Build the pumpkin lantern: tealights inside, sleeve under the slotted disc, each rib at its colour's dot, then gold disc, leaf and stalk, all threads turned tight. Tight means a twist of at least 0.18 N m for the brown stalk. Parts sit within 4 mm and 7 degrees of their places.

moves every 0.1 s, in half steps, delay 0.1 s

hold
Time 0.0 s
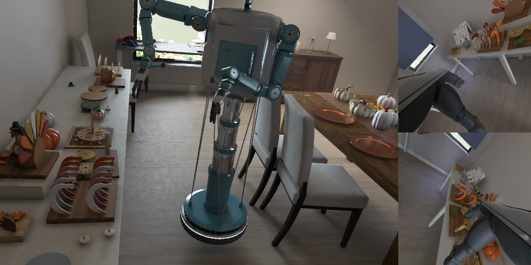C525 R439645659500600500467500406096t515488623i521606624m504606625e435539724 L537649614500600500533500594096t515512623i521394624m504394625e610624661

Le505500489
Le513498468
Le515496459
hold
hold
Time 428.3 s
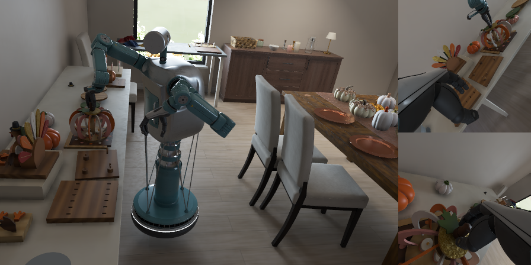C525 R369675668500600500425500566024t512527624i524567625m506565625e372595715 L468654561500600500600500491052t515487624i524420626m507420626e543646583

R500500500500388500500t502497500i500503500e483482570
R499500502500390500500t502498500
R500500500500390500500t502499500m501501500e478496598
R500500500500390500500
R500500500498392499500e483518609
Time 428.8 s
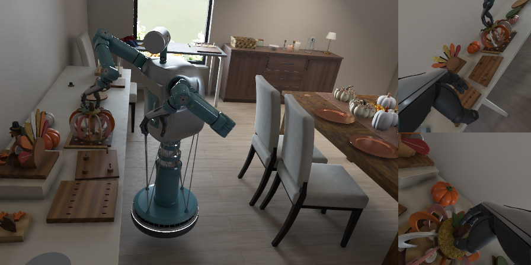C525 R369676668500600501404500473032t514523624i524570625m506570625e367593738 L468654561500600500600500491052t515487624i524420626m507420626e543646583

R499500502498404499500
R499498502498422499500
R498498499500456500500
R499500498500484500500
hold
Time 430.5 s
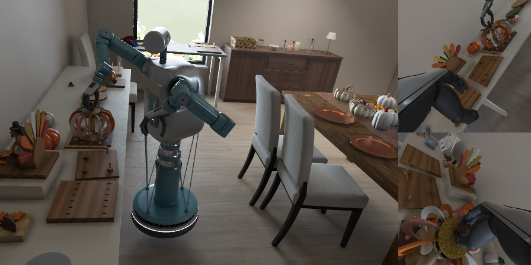C525 R369675668500600500440500420019t515530624i524564625m506564625e366597753 L468654561500600500600500491052t515487624i524420626m507420626e543646584

R500500500500502500500t501512497i499493498m500494498
R500500500500506500500t501513497
R500500500500512500500
R500500500500522500500
R500500500500530500500
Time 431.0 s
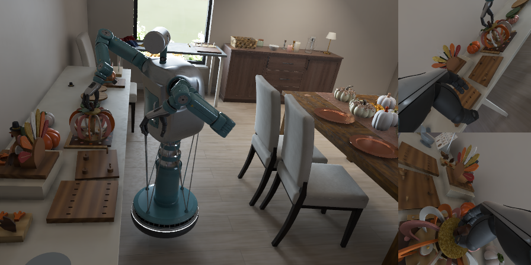C525 R369675668500600500433500425019t514530624i524563625m506564625e366597751 L468654561500600500600500491052t515487624i524420626m507420626e543646584

R500500500500540500500t502514496i498492498m500493497
R498500499500546500500t504516495i498492498m500492497
R500500500502548501500t504518494i498491497m499491496
R499500502502548501500t505519494i498491497
R499500502500548500500e509488451
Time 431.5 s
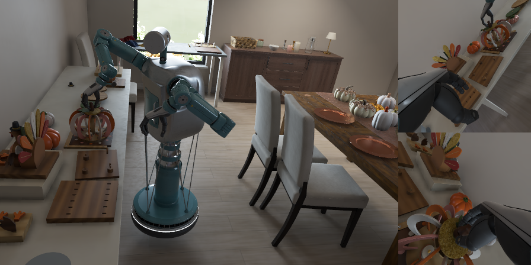C525 R369675668500600500408500460018t513530624i524563625m506564625e366596741 L468654561500600500600500491052t515487624i524420626m507420626e543646583

R498500501500548500500
R499500502500548500500
R499500502500548500500
R499500502502548501500
R499500502502548501500
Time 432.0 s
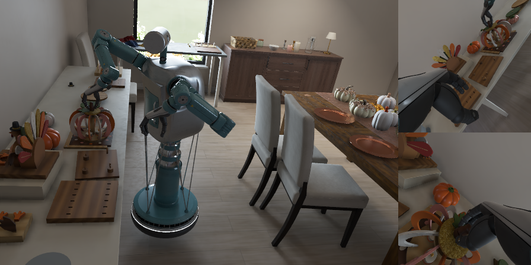C525 R369675668500600500400500502018t513530624i524563625m506564625e368595729 L468654561500600500600500491052t515487624i524420626m507420626e543646583

R499500502500548500500e513496460
R499500502500548500500
R499500502500548500500t507518494i498490497
R500500500500546500500
R500500500500546500500
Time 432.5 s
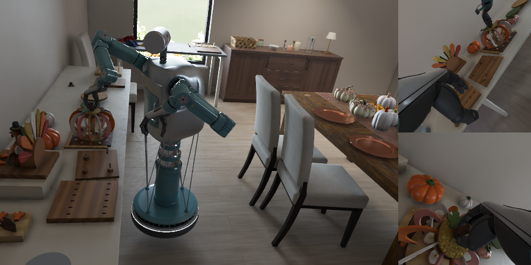C525 R369675668500600500408500539018t511530624i525563625m506563624e370595719 L468654561500600500600500491052t515487624i524420626m507420626e543646584

R500500500501544498500t509519495m500493498
R500500500501538498500
R499500502500526500500
hold
Rt509519494
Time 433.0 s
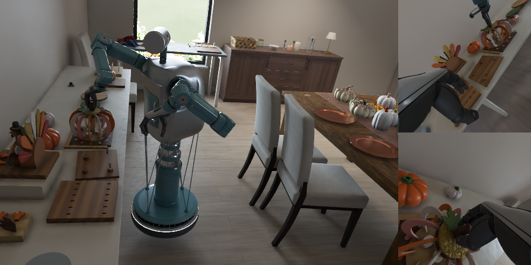C525 R369675668500600500422500562018t512530624i525562625m506564625e371597715 L468654561500600500600500491052t515487624i524420626m507420626e543646584

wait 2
R499500502500498500500t505510497i498495498m500496498
R499500502500494500500t499500500i500499500m500499500
R499502502500486500500t500499500i500501500m500501500
R502502501500474500500t500499500i500502500m500502500
R500500500500446500500t501499500i500502500m500503500e497486528
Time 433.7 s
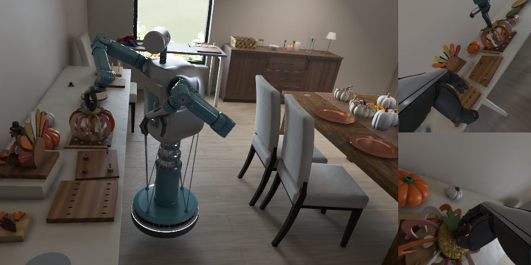C525 R369675668500600500417500556021t512528624i525564625m506565625e370597717 L468654561500600500600500491052t515487624i524420626m507420626e543646584

R500500500500420500500t501498500i500503500m500503500
R500500500500406500500t502495500i500505500m500505500
R500500500500404500500i499505500m500503500e481494580
R500500500500402500500t502497500i499503500
R500498500500404500500t501499500e485506595
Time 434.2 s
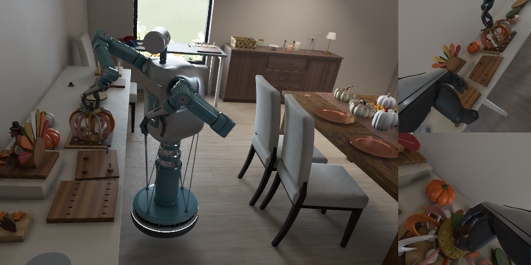C525 R369676668500600500401500486032t514523624i524570625m506570625e367595734 L468654561500600500600500491052t515487624i524420626m507420626e543646584

R499498502500416500500t501500500
R499500502500434500500
R500500500498462499500
hold
R500500500500498500500
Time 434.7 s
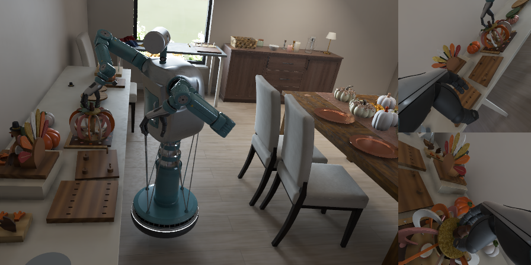C525 R369675668500600500425500434032t515523624i524570625m506570625e365598749 L468654562500600500600500491052t515487624i524420626m507420626e543646583

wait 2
Rt500503500i500497500m500498500
Rt500506500i500495500m500496500
Ri500495500m500496500
Rt500505500i500495500m500496500
Rt500505500i500495500m500496500
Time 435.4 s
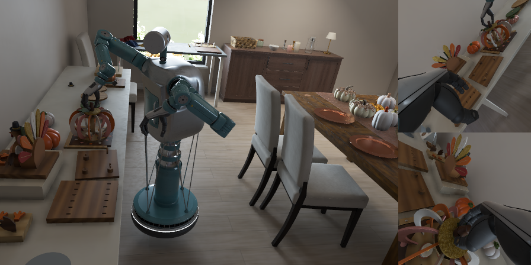C525 R369675668500600500425500434023t515528625i524566626m506566625e365598749 L468654561500600500600500491052t515487624i524420626m507420626e543646583

Rt500499500i500499500m500498500
Rt501507498i499496499m500498499
Rt502515495i498493497m500495497
Rt502521493i498490496m500492496
R500500500500504500500t502519494
R500500500500508500500i499490497
R500500500501516498500
R500500500501522498500e504490476
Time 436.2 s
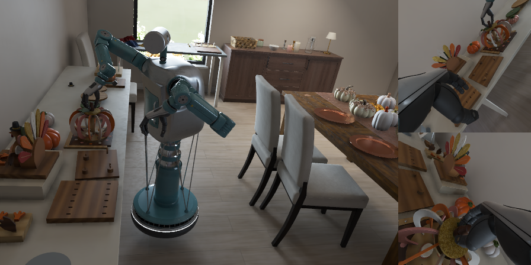C525 R369676668500600500422500437019t515530624i524564625m506564624e365598747 L468654561500600500600500491052t515487624i524420626m507420626e543646583

R500500500500530500500
R500500500502538501500
R498500501502542501500
R498500501500542500500
R499500502500542500500t507518494m499491497e509490459
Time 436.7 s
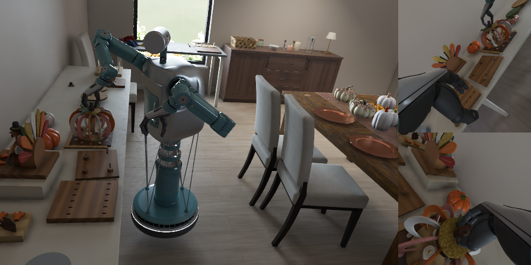C525 R369676668501600500407501463018t511531624i525562625m507565624e366596738 L468654561500600500600500491052t515487624i524420626m507420626e543646584

R499500502500542500500
R499500502502542501500
R499500502502542501500t509518494
R499500502500542500500
R499500502500542500500
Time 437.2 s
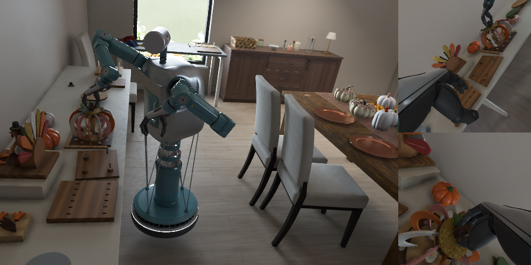C525 R369676668500600500400500499018t511531623i525563625m506564625e368595728 L468654561500600500600500491052t515487624i524420626m507420626e543646583

R499500502500542500500t511518494i497490497
R499498498500542500500e512500464
R499498498500542500500i497489496m500495498
R499498498500540500500
R499500496500540500500
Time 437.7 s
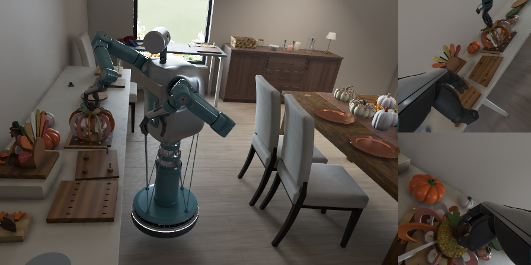C525 R369676669501600500408500539014t511532623i525564625m506559623e370596720 L468654562500600500600500491052t515487624i524420626m507420626e543646584

R499500496500540500500t512517495i497487496m500499500
R497498495500536500500
R497498495500528500500
R497498495498516501500t513516495m500498499
R495500495
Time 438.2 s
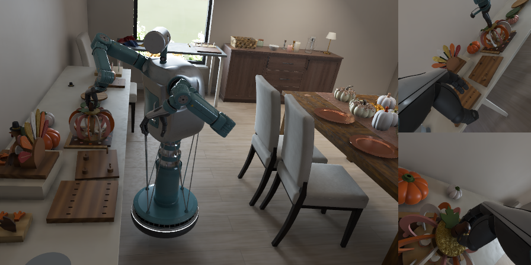C525 R369675669501600501421500562012t511534623i524565625m506558623e371598715 L468654562500600500600500491052t515487624i524420626m507420626e543646584

hold
hold
R496500493t507507498i499493498
Rt499500500i500499500
Rt500499500i500501500m500501500
Rt501499500i500502500m500502500
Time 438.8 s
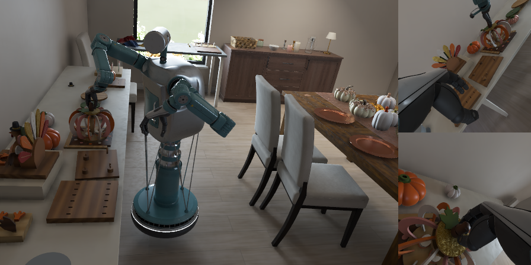C525 R369675669500600500422500563015t509531623i524566626m506557622e371598715 L468654562500600500600500491052t515487624i524420626m507420626e543646584

Rt503499500i500502500m500503500
Rt502498500i500503500m500504500
Rt504491500i500508500m500512502
Rt505484501i500511500m501520503
Rt505486501i500507500m501516503
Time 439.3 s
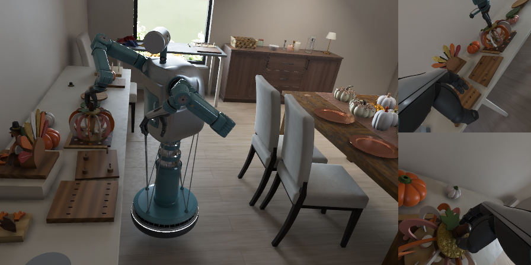C525 R369675668500600500422500563035t513522624i524574626m506571624e371598715 L468654561500600500600500491052t515487624i524420626m507420626e543646584

Rt502493501m501507501
Rt500499500
Rm500499500
R500488500t500501500
R500466500t500501500
R502444501
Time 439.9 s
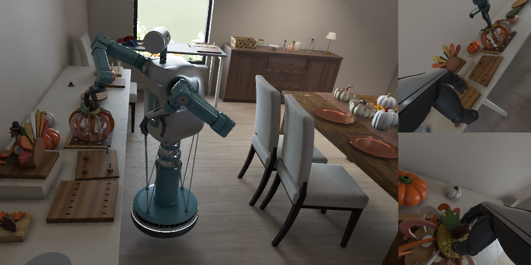C525 R369672668500600500422500562047t515516624i524577626m507577625e371596716 L468654561500600500600500491052t515487624i524420626m507420626e543646584

R504426501e516460517
R517416507e522452518
R538410512e536436520
R556408515e549428519
R564408517e561424519
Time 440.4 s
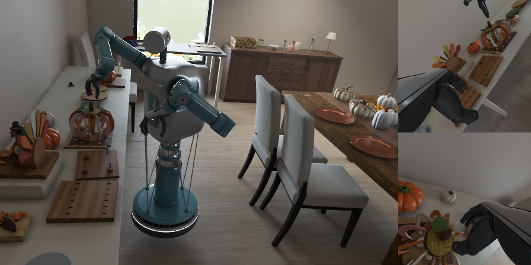C525 R376651670500600499422500562046t515516624i524577626m507577625e379582721 L468654562500600500600500491052t515487624i524420626m507420626e543646584

R558422516e559434518
R544442514e541456515
R527466509e523478508
R510484503
R502496501
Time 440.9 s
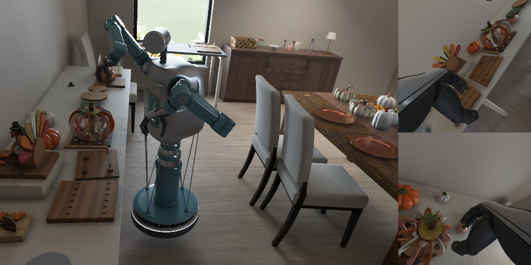C525 R386637673500600500422500562046t515516624i524577626m507577625e388572725 L468654561500600500600500491052t515487624i524420626m507420626e543646584

hold
hold
hold
hold
hold
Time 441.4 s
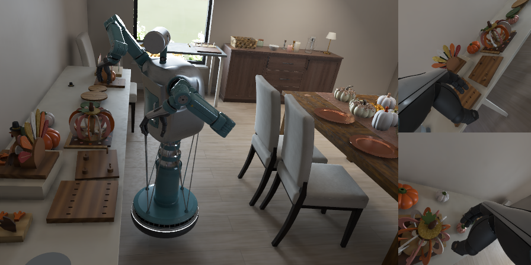C525 R386637673500600500422500562046t515516624i524577626m507577625e388572725 L468654561500600500600500491052t515487624i524420626m507420626e543646584

hold
hold
hold
hold
hold
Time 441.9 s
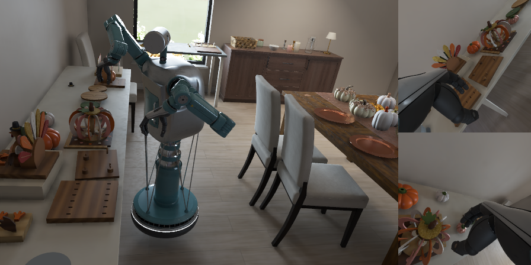C525 R386637673500600500422500562046t515516624i524577626m507577625e388572725 L468654561500600500600500491052t515487624i524420626m507420626e543646584

done
